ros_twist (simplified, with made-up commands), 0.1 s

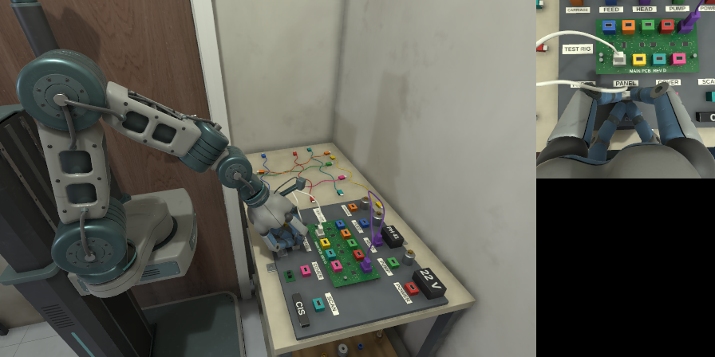R 430 -119 44, 47 -2 -88, -64 -70 -33, 12, tips 0 -19 156, 21 0 157, 0 12 153, -11 0 153. Base. Camera 295 -598 562, 14 82 -56, 98 -20 -5

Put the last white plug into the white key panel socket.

twist: {linear: {x: -0.008, y: 0.005, z: 0.004}, angular: {x: 0.00, y: 0.02, z: -0.04}}
gripper: {position: 0.000}
thumb: {thumb_x: 0.000, thumb_y: 0.027, thumb_z: -0.012}
index: {index_x: -0.042, index_y: 0.000, index_z: -0.025}
middle: {middle_x: 0.000, middle_y: -0.033, middle_z: -0.023}
ring: {ring_x: 0.033, ring_y: 0.000, ring_z: -0.023}
cmd_vel: {linear: {x: 0.000, y: 0.000}, angular: {z: 0.00}}
